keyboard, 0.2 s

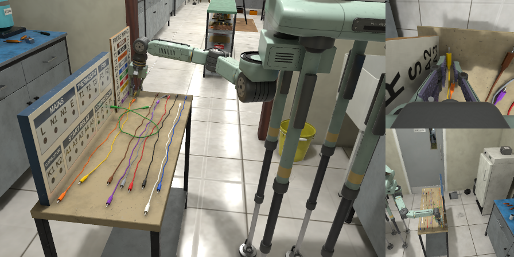R -263 609 1436, -17 98 3, 98 17 -3, 15. Base. Camera 1410, 2 49 87, 100 -4 0

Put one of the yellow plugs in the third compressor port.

> d8 l2
